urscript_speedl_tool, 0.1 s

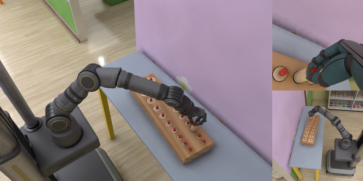R 220 819 560, 1 100 -2, 100 -1 3, 6, tips 13 28 104, 20 45 105, 5 48 105. Base. Camera 939, -3 74 68, 100 4 0

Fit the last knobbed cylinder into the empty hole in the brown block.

speedl(in_tool([0.001, -0.001, 0.061, 0.00, 0.00, 0.00]), a=5)
rq_move(255)
set_thumb([0.000, 0.000, 0.000])
set_index([0.000, 0.000, 0.000])
set_middle([0.000, 0.000, 0.000])
set_base([0.000, 0.000, 0.00])
